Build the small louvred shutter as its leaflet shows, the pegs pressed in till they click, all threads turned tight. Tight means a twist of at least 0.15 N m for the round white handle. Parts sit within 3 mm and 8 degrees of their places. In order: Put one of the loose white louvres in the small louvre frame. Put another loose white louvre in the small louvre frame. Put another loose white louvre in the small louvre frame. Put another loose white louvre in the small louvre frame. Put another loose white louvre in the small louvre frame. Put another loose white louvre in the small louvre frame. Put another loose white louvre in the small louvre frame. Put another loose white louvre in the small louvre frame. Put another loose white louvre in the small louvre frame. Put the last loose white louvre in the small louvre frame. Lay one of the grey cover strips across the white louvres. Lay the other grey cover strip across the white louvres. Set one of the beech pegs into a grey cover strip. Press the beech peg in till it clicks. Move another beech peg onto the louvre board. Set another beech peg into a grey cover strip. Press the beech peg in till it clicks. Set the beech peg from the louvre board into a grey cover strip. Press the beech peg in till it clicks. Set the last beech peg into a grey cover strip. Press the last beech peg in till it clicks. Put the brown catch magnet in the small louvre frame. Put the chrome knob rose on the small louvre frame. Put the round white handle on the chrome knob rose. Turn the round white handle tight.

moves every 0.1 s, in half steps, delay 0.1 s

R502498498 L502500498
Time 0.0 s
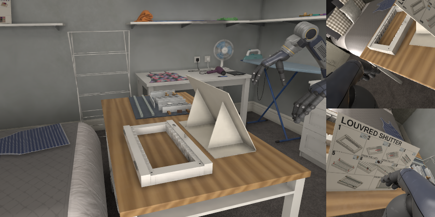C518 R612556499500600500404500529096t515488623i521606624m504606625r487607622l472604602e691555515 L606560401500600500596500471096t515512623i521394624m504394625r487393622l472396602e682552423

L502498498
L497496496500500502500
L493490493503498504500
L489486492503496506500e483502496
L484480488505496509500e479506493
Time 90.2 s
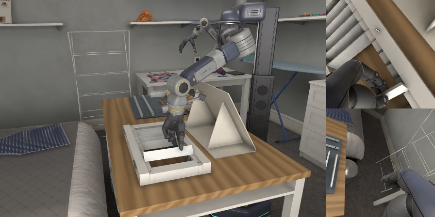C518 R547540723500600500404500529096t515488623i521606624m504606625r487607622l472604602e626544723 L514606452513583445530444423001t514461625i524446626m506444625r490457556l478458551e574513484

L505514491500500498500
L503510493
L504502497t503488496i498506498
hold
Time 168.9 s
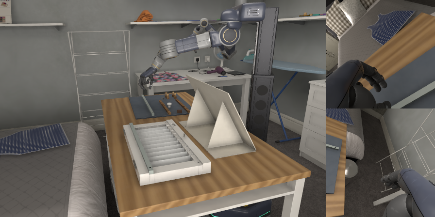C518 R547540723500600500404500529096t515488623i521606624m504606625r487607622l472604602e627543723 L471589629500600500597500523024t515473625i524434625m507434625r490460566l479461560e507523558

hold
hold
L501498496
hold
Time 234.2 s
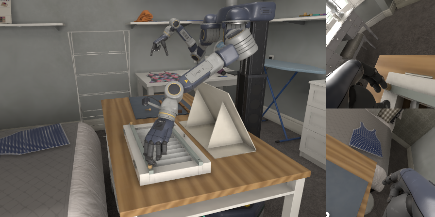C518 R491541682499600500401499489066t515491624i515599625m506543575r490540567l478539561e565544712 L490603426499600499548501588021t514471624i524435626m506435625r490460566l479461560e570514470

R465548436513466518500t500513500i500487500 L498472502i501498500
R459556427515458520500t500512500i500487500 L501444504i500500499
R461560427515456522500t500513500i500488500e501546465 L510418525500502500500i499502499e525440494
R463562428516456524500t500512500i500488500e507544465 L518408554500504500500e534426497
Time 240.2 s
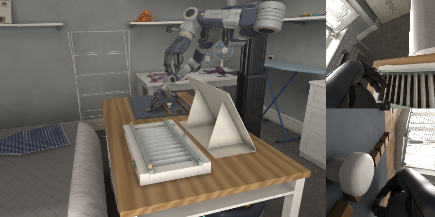C518 R478617604425564485520500402001t515537624i515561626m506544569r490540561l479539555e555563695 L509541493500600500563500577021t514471624i524435626m506435625r490460566l479461560e592492470

R502472502t501506498i501493498m500500497r500501497l500501498
R502458502t501505498i501494498r500501499
R502444500t501506498r500502500l500501500
R500430500
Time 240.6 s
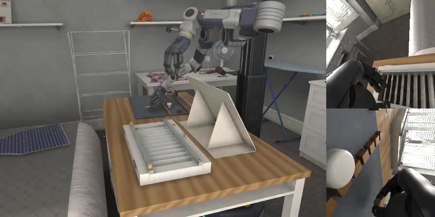C518 R478611604425564485520500402002t515536624i516561626m507544566r490540558l479540553e557563695 L509541493500600500563500577021t514471624i524435626m506435625r490460566l479461560e592492470

R500430502m500500501
R502442502
R502462500
R502484500
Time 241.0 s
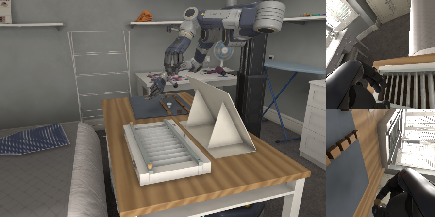C518 R477597604425564485520500402002t515535624i516561626m507544566r490542559l479540553e558562696 L509541493500600500563500577021t514471624i524435626m506435625r490460566l479461560e592492470

Re504504497
hold
hold
R507494477496506484500
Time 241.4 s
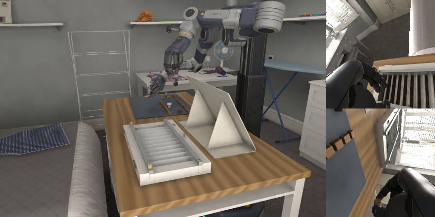C518 R478595604425564485520500402002t515535624i516561626m507544566r490542559l479541553e558563696 L509541493500600500563500577021t514471624i524435626m506435625r490460566l479461560e592492470

R511492452493512467500
R513490437494514458500
R515490433493516454500
R515492433491518455500
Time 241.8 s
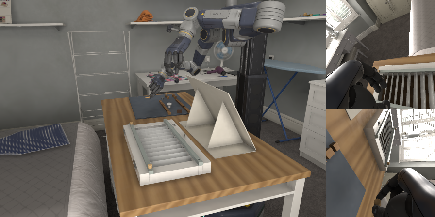C518 R480594595439578487512493401002t515535624i516561626m507544566r490542559l479541553e552568687 L509541493500600500563500577021t514471624i524435626m506435625r490460566l479461560e592492470

R515492435491518455500
R515490435491516455500
R515490433491516453500
R515492433491516453500
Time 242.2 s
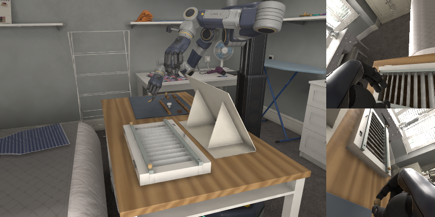C518 R484593580468594488495486401002t515535624i516561626m507544566r490542559l479541553e539568675 L509541493500600500563500577021t514471624i524435626m506435625r490460566l479461560e592492470

R515494433491516455500
R515492435491518455500
R515492435491518455500e463482453
R513494435489518455500e467484454
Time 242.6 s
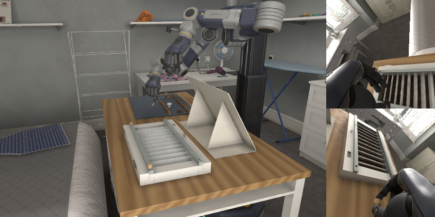C518 R488592564502599484477485404002t515535624i516561626m507544566r490542559l479541553e528564663 L509541493500600500563500577021t514471624i524435626m506435625r490460566l479461560e592492470

R513496437489518455500t501507498
R515496437491516455500
R515498437491516455500
R517502437491516455500
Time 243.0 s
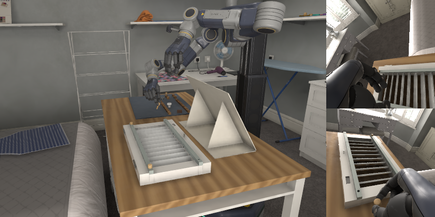C518 R491591549534591475460490409002t515535624i516561626m507544566r490542559l479541553e522561652 L509541493500600500563500577021t514471624i524435626m506435625r490460566l479461560e592492470

R522508440492516459500t501508498i501492498
R528522454494510475500t501507499i501494499
R529532474497504490500
R519520489
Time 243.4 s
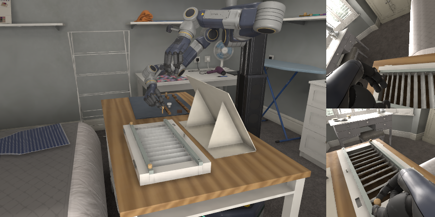C518 R497593535556576466449499414002t515536624i515561626m507544566r490542559l479541553e522561642 L509541493500600500563500577021t514471624i524435626m506435625r490460566l479461560e592492470

R508506499t501506498i501493498
hold
hold
hold
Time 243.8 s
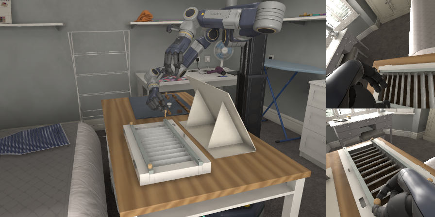C518 R499596534556575466449499414002t515536624i516561626m507544566r490542559l479541553e523562641 L509541493500600500563500577021t514471624i524435626m506435625r490460566l479461560e592492470

hold
R505510503500500502500
R507522505501500504500
R507524505
R505518503
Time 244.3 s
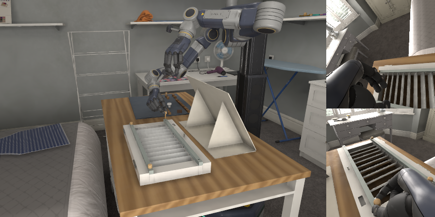C518 R500599534555576466449498414002t515536624i516561626m507544566r490542559l479541553e524564641 L509541493500600500563500577021t514471624i524435626m506435625r490460566l479461560e592492470

R502514502
R500514502
R501514504e498496498
R503514504
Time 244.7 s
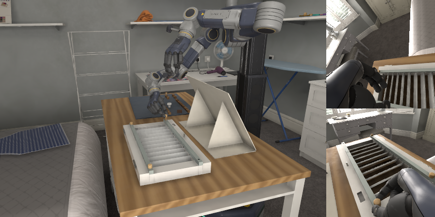C518 R499603534555576466449498414002t516536624i516561626m507544566r490542559l479541553e525564641 L509541493500600500563500577021t514471624i524435626m506435625r490460566l479461560e592492470

R503512504t500507498i501493498
Rt500509497i501491497m500500499
Rt499506498i500494498
Ri500497499m499500500
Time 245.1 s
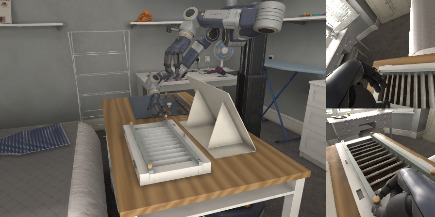C518 R500605534555576466449499414000t516539624i516557625m507544566r490542559l479541553e525564641 L509541493500600500563500577021t514471624i524435626m506435625r490460566l479461560e592492470

Rm500500501
hold
hold
R500496502
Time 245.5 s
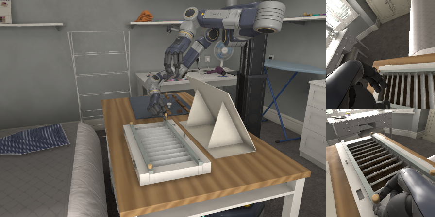C518 R500605534555576466449498414000t515539623i516557625m507544566r490542559l479541553e525564641 L509541493500600500563500577021t514471624i524435626m506435625r490460566l479461560e592492470

hold
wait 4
R500498502
hold
R500500502
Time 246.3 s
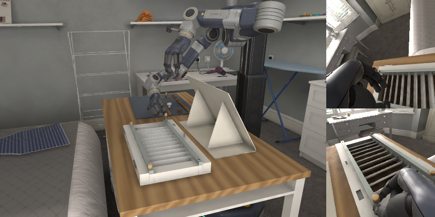C518 R499604534555576466449498414000t515539623i516557625m507544566r490542559l479541553e525564641 L509541493500600500563500577021t514471624i524435626m506435625r490460566l479461560e592492470

hold
R502500502
R503502504t501502500
hold
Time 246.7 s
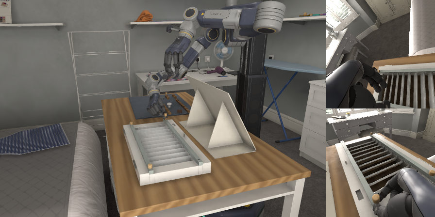C518 R499605534555576466449498414000t515539623i516557625m507544566r490542559l479541553e525564641 L509541493500600500563500577021t514471624i524435626m506435625r490460566l479461560e592492470

hold
R502500502
Rt500503499
hold
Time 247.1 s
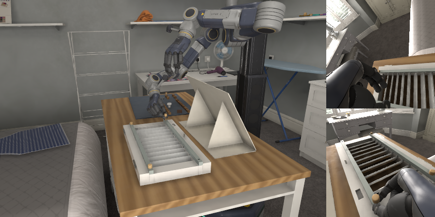C518 R499605534555576466449498414000t516539624i516557625m507544566r490542559l479541553e525564641 L509541493500600500563500577021t514471624i524435626m506435625r490460566l479461560e592492470

hold
R502500502
R502504502
R500506502
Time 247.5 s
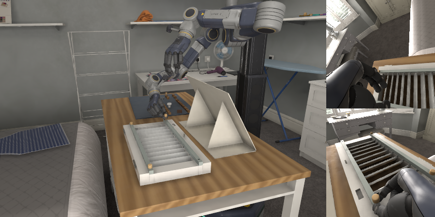C518 R499605534555576466449498414000t516540624i516557625m507544566r490542559l479541553e525564641 L509541493500600500563500577021t514471624i524435626m506435625r490460566l479461560e592492470

R500504502
hold
Rt500503499i501496499
Rt500505498i501495498m500500499
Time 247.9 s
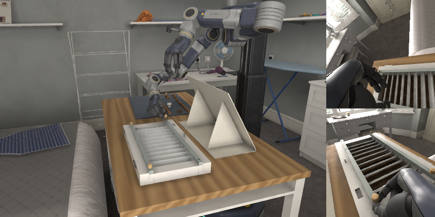C518 R499606534555576466449498414000t517540624i516557625m507544566r490542559l479541553e525564640 L509541493500600500563500577021t514471624i524435626m506435625r490460566l479461560e592492470

Rt499506498i501494498m500501498r499501498l500501499
Rt499505499i500495499
Rt500501500i500499500m500500501r500499500l501500500
Rt500499500i500501500r501499501l500499501
